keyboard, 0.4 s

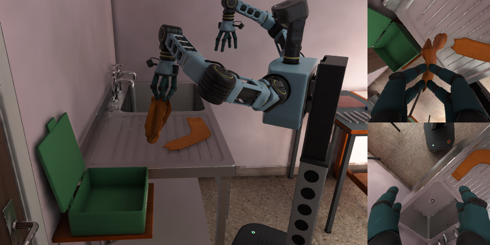R 225 274 1623, -1 100 0, -64 -1 -77, 112, tips 19 -66 131, 19 66 131, -19 66 131, -19 -66 131. L -72 362 1067, -12 98 -17, 56 21 80, 0, tips 19 6 131, 19 -10 131, -19 -13 130, -19 2 130. Base. Camera 683, 0 40 92, 100 -1 0

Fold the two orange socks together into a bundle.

L> d1 x1
